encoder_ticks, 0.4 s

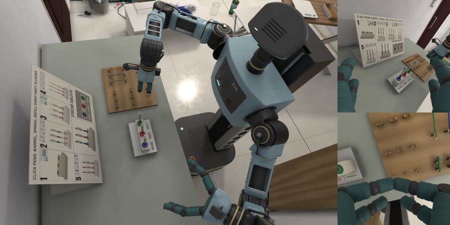R joints 92 39 -75 110 -89 105 -5, 442 -121 147, 10 -2 -99, -26 -97 0, 0, tips 18 -6 109, 19 6 108, -19 18 119, -19 -17 118. L joints 21 45 37 117 -77 93 -91, 434 321 306, 61 -73 -30, -66 -68 32, 112, tips 19 66 131, 19 -66 131, -19 -66 131, -19 66 131. Torso joints 538. Base. Camera 556 362 875, -23 -41 -88, -96 27 12
3099,2489,1200,3295,1041,3239,1994,0,18,-6,109,19,6,108,-19,18,119,-19,-17,118,2285,2563,2467,3381,1168,3107,1009,112,19,66,131,19,-66,131,-19,-66,131,-19,66,131,538,0,0,2048

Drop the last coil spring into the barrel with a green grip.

3119,2510,1223,3394,937,3164,1773,0,18,-4,108,19,3,107,-19,17,119,-19,-17,118,2285,2562,2468,3381,1168,3107,1009,112,19,66,131,19,-66,131,-19,-66,131,-19,66,131,538,0,0,2048
